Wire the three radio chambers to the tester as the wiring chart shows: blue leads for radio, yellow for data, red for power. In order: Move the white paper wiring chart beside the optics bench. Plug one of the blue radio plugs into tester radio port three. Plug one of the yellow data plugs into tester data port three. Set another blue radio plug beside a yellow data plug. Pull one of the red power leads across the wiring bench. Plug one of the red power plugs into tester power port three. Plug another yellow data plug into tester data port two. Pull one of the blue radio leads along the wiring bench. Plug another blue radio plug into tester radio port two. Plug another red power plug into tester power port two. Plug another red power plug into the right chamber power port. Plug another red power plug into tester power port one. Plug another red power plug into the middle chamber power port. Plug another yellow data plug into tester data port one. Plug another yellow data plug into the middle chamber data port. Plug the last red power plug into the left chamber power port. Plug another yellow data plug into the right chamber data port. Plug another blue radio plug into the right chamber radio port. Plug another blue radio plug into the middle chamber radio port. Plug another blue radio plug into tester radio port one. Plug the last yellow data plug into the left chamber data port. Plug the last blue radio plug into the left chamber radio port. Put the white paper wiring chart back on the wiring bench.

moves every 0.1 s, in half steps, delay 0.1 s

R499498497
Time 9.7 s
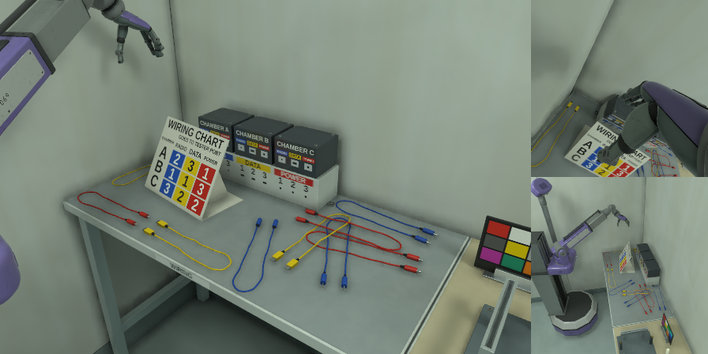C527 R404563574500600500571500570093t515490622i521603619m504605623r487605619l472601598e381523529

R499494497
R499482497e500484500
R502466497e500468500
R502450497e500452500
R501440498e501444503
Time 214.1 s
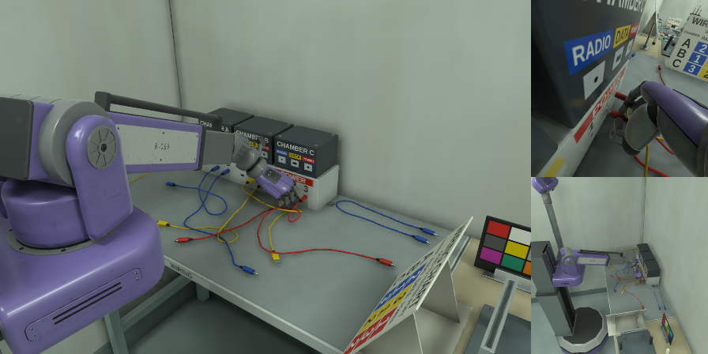C527 R512659526524591534582500442000t518536604i519558603m507533573r492529566l483531558e467605500

R506494506508504495500t502509495i502491494r500500497l500500499
R506498509511504493500t502510495i502490494m500500498
R508500510513506491500t502512493i502489493l501500500
R509500513510504492500t503514492i502488492l501500500
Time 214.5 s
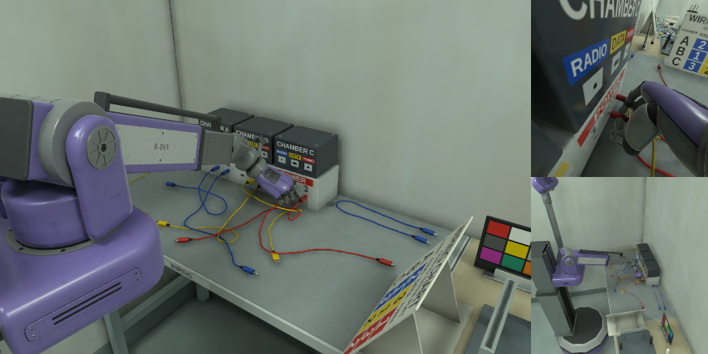C527 R513659527529588539580500440000t516536604i520557602m507533571r492529564l483531557e466606500

R512500515508502495500t504515491i502487492
R512500515t505516490i501486491
Rt505516490
R506500506500500500500t505516490
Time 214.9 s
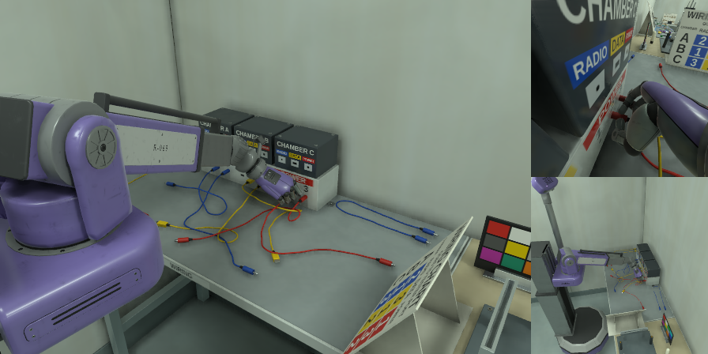C527 R514659528531585541579500439000t514537604i520557602m507533570r492529564l483531557e466607501

R506502506
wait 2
R503502502t505514491i502488492m500500501r499500500l500500502
R503500499t504506496i501495498m500502505r499501506
R501500498t503497500i499505502m500502509l500500509
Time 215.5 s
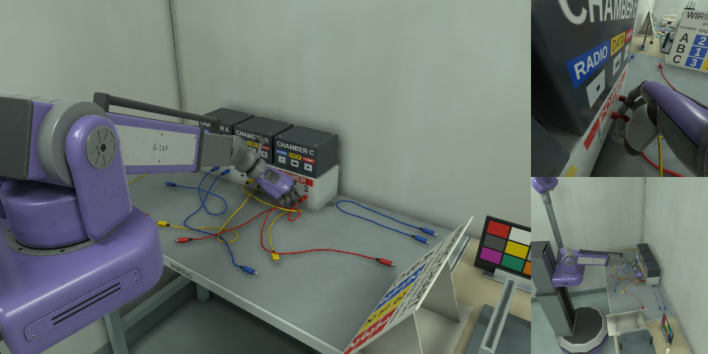C527 R514659528532585541579500439000t515537604i520557602m507533571r492529565l482531557e466607500

R501498498t502494500i498509503m500502513r499502511l500501512
R499494497t502493500i498510503m499502511
R497488493t501494500i498506501
R491474487t501498500i499501500r500501502
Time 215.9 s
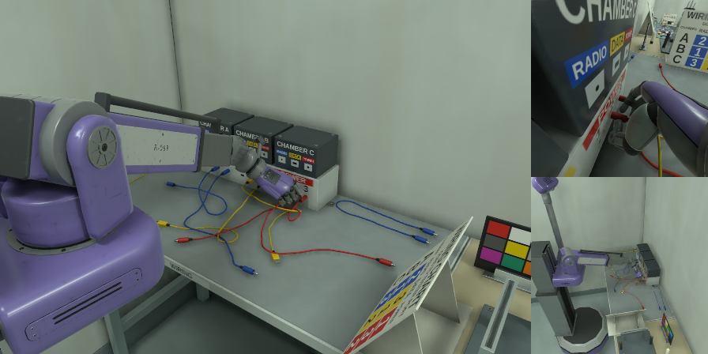C527 R514658528531586541579500439005t517530604i518566605m506535585r491531577l482531568e466606500

R488460481500502500500t500501500i500498499m500501501r500500501l500501502
R490454470499512502500t500504499i500496499r500500499l500501501
R499456460497526505500t500501500i500499500r500500499l500501501
R519460439496540507500t500503499i500497499
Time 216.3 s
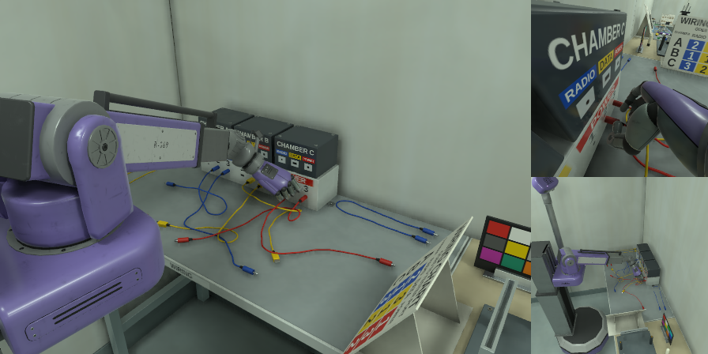C527 R512651524533586539576501435004t517531604i518565605m506536586r491532578l482532570e465599498

R539462418494550510500t500507498i501493497m500498496r500499496l501500497
R557468406494554510500t500499500i500499500m500500501r500499500l501500501
R568478403494554510500t500497501i500502501r500500501
R575488403494554510500m500501502
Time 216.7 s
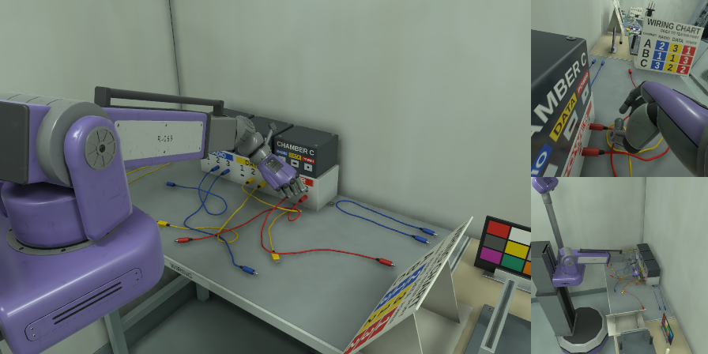C527 R521644506538590523548502412002t518532603i518562604m506536586r491531578l482532570e476592495

R576494406495550511500
R580498406496550510500
R580502406496550510500
R582508407498550511500
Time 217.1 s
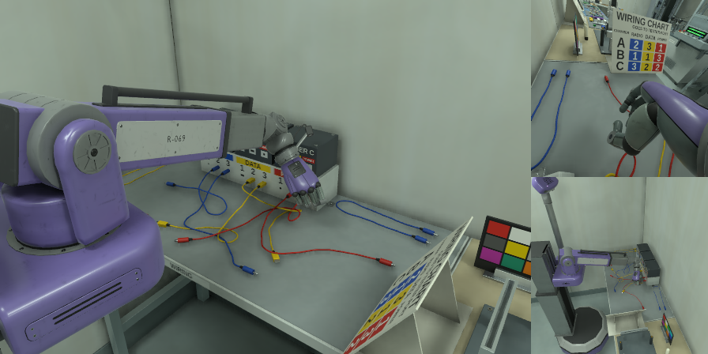C527 R534644490537592511521503402004t518531604i519564605m506536587r491532579l482532570e495591490

R584514408500550512500
R583520410500552512500
R578526417500552512500
R569534428503550511500
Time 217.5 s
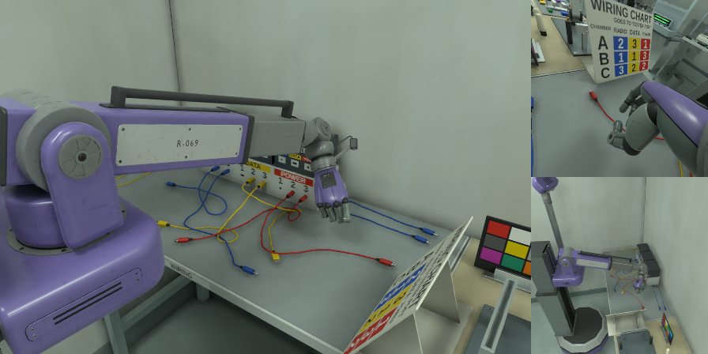C527 R549647472531595499487503401004t518531604i519564605m506536587r491532579l482532570e520593482

R557538444504544509500
R539534461503534507500
R525526475502524504500
R513516487501516503500
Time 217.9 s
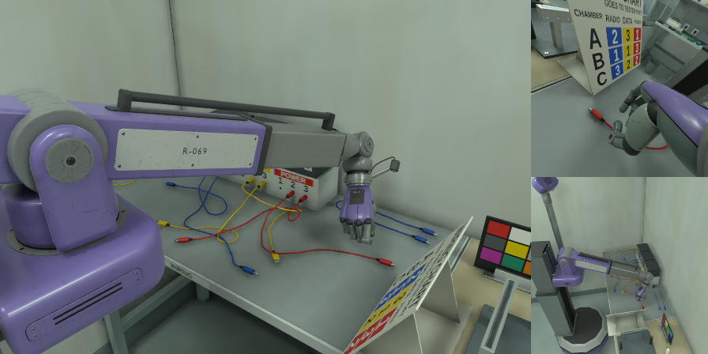C527 R559654462524597494461504408004t518531604i519564605m506536587r491532579l482532570e537599477

R506508494
R502504497
R499500497500502500500
hold
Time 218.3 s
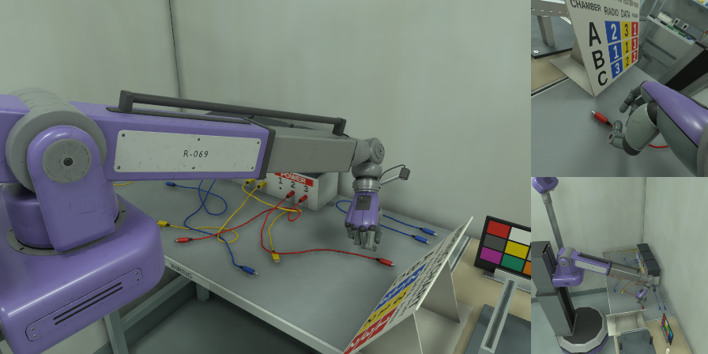C527 R560656461523597492456503410004t518531604i519564605m506536587r491532579l482532570e539600476

hold
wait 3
R498500499
hold
hold
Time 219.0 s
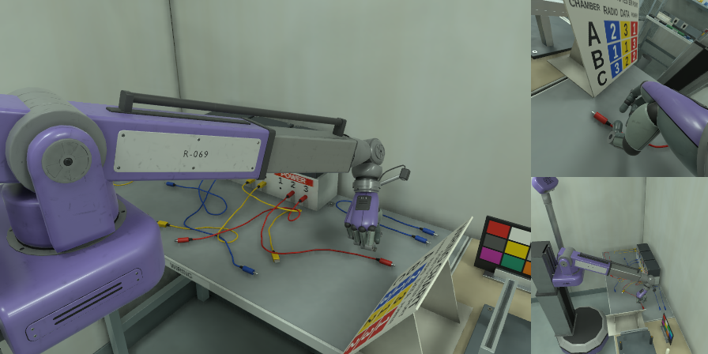C527 R560656461523597492455503411004t518531604i519564605m506536587r491532579l482532570e539600477

hold
R513516494500496500500
R526534488502494501500
R527542487
R518536490
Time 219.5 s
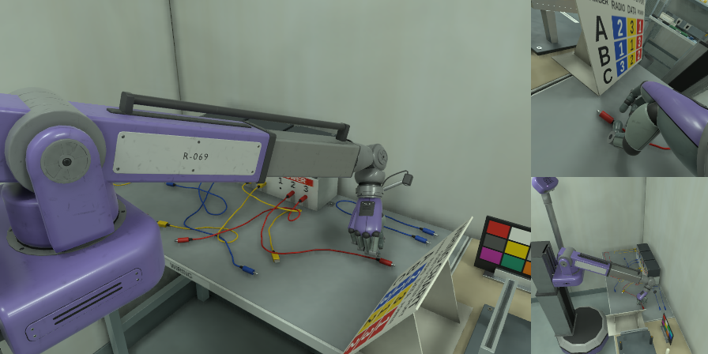C527 R564662459523597493457504410004t518531604i519564605m506536587r491532579l482532570e542605475

R508530495
R504526498t500502500i500499500
R501518498t500505500i500495499
R501508498
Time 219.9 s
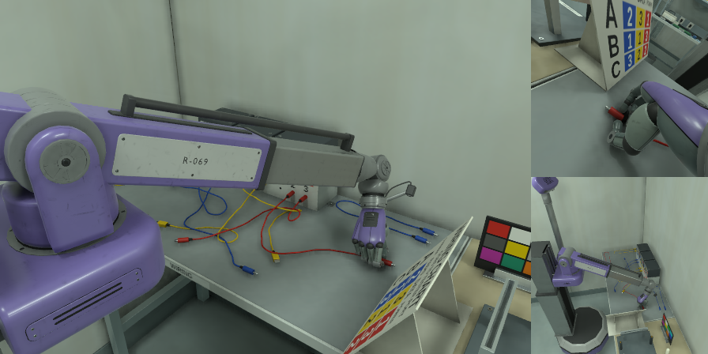C527 R565667459523597493458504410000t518534604i519561604m506536587r491532579l482532570e543609475

Ri500496500
Rt500499500i500500501
Rt500501499i500498499m500500499r500499498l500500499
Rt500505497i501495497m500498496r500499496l501499497
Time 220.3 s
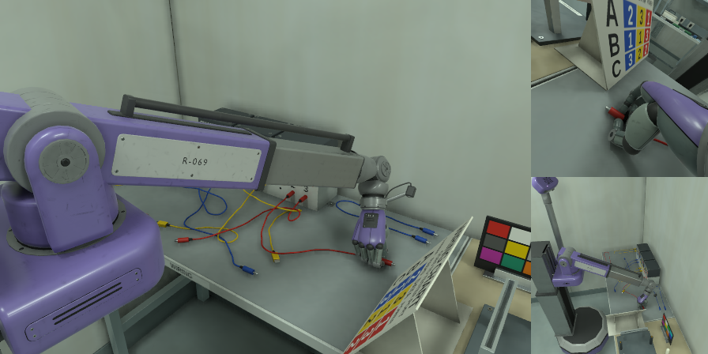C527 R565667459523597493458504410000t518534603i519559603m506536586r491531578l482532570e543609475

Rt500507497i501494497m500498496l502499496
Rm500498496r500499496l502500496
Rt500507498i501493497m500498496r500499496l502500496
Rm500499496r500499496l501499496
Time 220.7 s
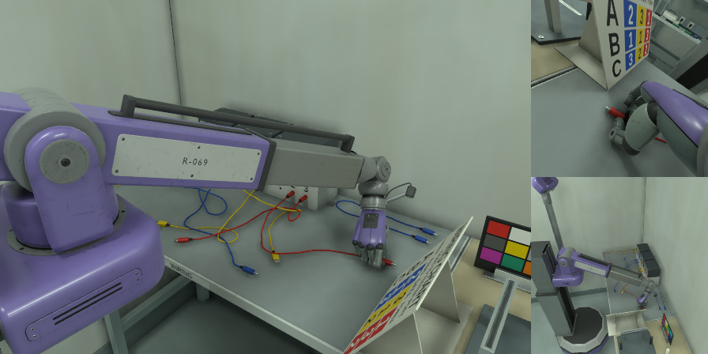C527 R565667459523597493458504410000t518536603i519559603m506534581r491530574l483531565e543609475

R499496497m500499496r500499496l501499496
R499488497t501506497m500499496r500499496l500499496
R499480497m500499496r500499496
R500474500t501504497i501495497m500499496r500499496l500500498
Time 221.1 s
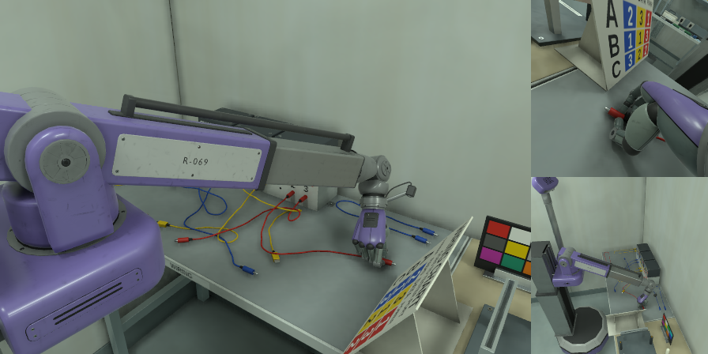C527 R565666459523597493458504410000t518536604i519559603m507532576r492529570l483530560e543608475

R498470499t500502499i500497499m500499496r500499496l501501499
R498468499m500500497r500500497l500501500
R499468497i501496498m500501499
R501474498r500501498l500501502
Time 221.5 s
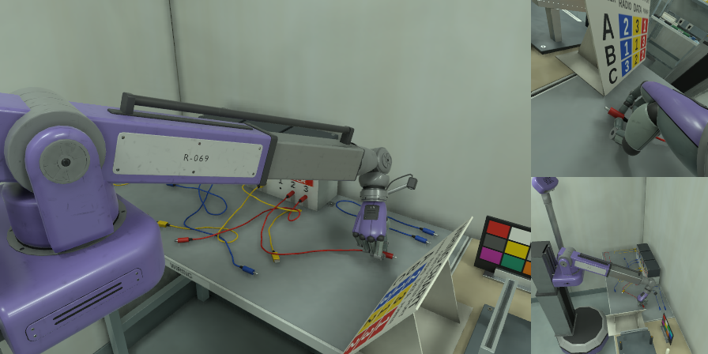C527 R565660459523597493458504410000t518536604i519559604m507532572r492528567l483531558e543603475

R501484498
hold
R498498499
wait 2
R500482500498492499500
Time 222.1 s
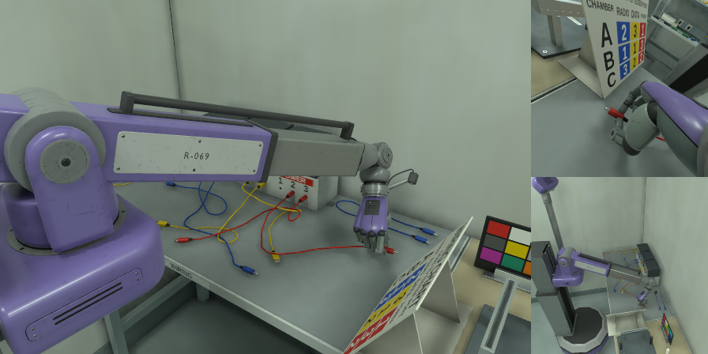C527 R565658459523597493458504410000t517536604i519559604m507533573r492529567l483531559e543601475

R502460501498484499500
R502434504498474499500
R505414508499468502500
R506396513497462501500
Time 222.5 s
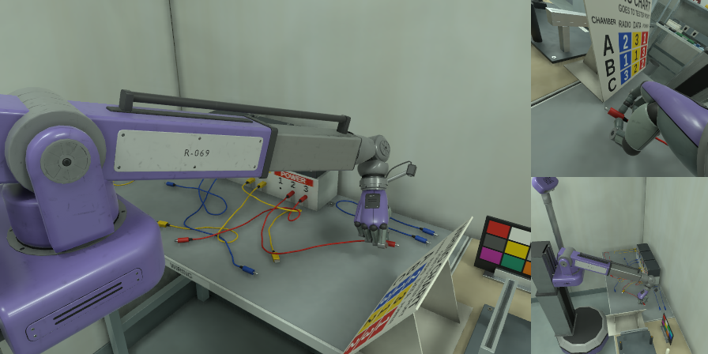C527 R566647460524597496472503404000t517536604i519559604m507533573r492529567l483531559e539592475

R507388519497460501500t501503498m500500501
R501390524496456500500t501504497i501494497m500500499r500500497l501500500
R490402531497456498500t501505497l501500499
R463434548498456496500i501493496m500500498r500500497
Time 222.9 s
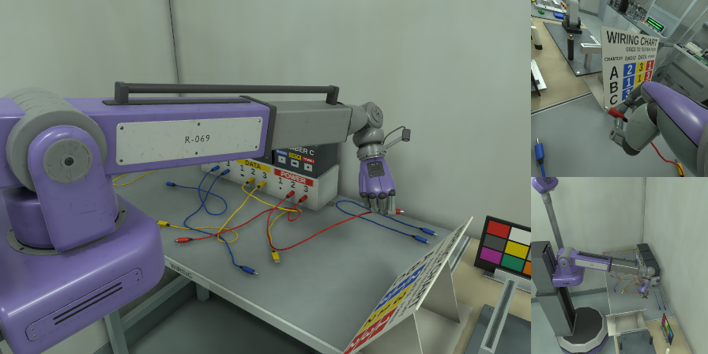C527 R566629464523597500496501400000t518536604i519559604m507533572r492529566l483531558e531575477

R436466561499456494500t501506496i501493496m500500498
R416494570502458494500t501507496i501492496
R408510572503460492500r500500498
R405520572503460495500
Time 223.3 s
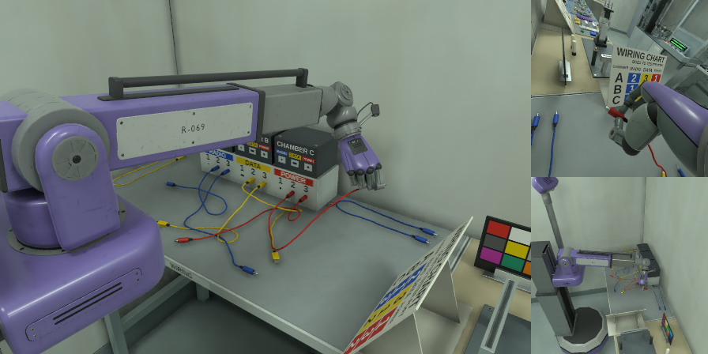C527 R554623476526596506524500403000t518536604i519558604m507533570r492529565l483531557e511573482

R403526571503460495500
R403528571505462496500
R407528574505462496500
R411532574505462496500
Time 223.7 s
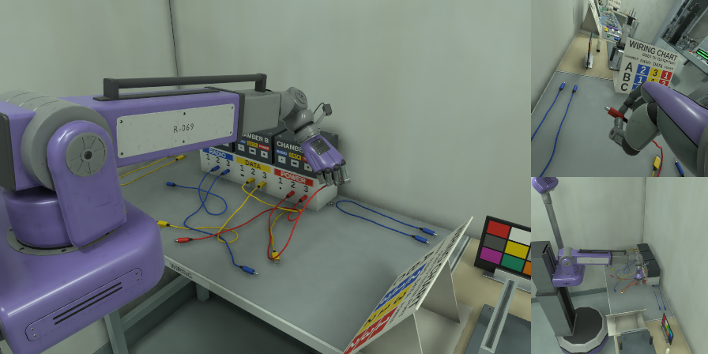C527 R536628491527595515548500413000t518536604i519558604m507533570r492529565l483531557e489577486

R416532577505460496500
R431528572504462498500
R450522565504464498500
R473516551504470498500
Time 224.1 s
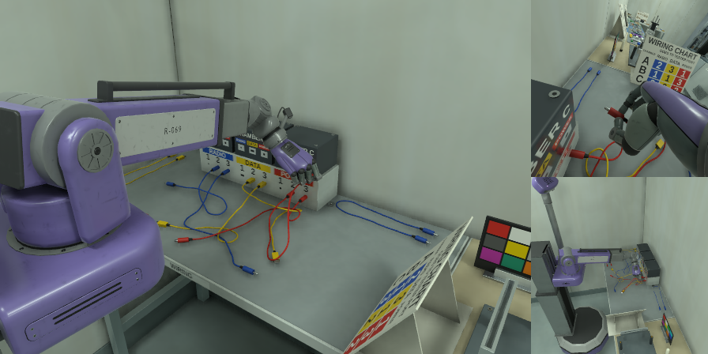C527 R520635508525594524571499430000t518536604i519558604m507533570r492529565l483531557e475583491

R491510537506478499500
R501504522504486500500
R503500511502492501500t500505497i501494497l501500500
R503498502t500503498i501496498
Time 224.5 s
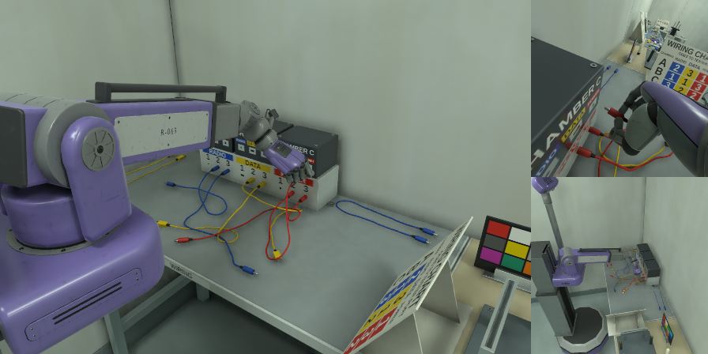C527 R518636513522593528578500438000t518536604i519558604m507533570r492529565l483531557e473584492

Rt500502498i501497498m500500501l500500501
Rm500500502r499501499l500500502
R501498498m500500503r499501500l500500503
hold
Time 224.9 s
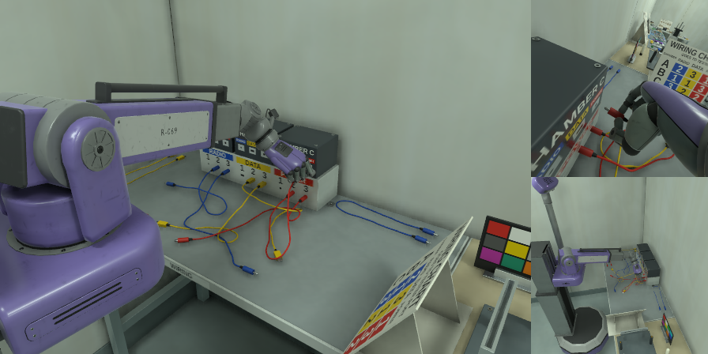C527 R519636514522593528579500439000t518536604i519559604m507533572r492529565l483531557e473584492

hold
hold
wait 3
R504496505495494504500
R509492513490490508500
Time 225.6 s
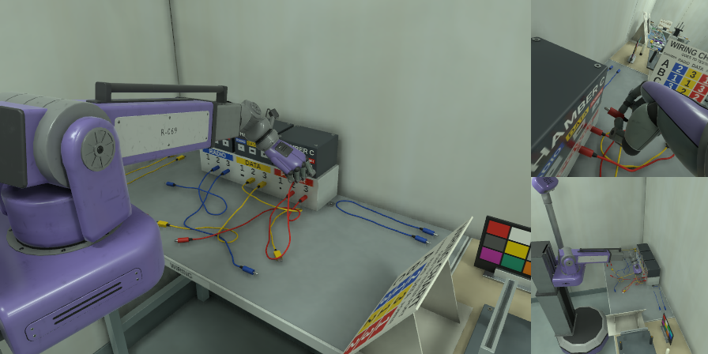C527 R519636514522593528579500439000t518536604i519559604m507533573r492530566l483531558e474584492

R510492514490492508500
R510496511
R506498506
R505498503
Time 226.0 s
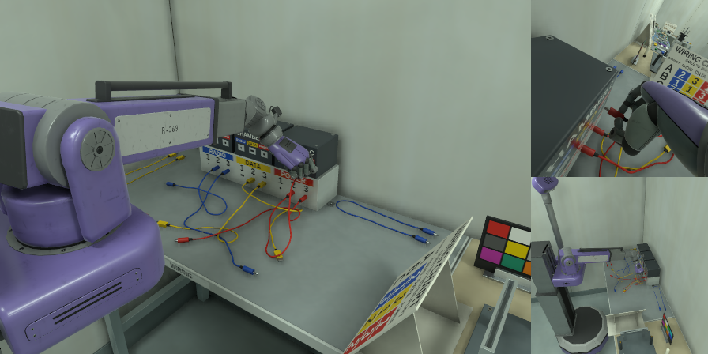C527 R520636517517596524582500442000t518536604i519559604m507533573r492530566l483531558e477583496

R502498501
hold
R501498498
R504498498
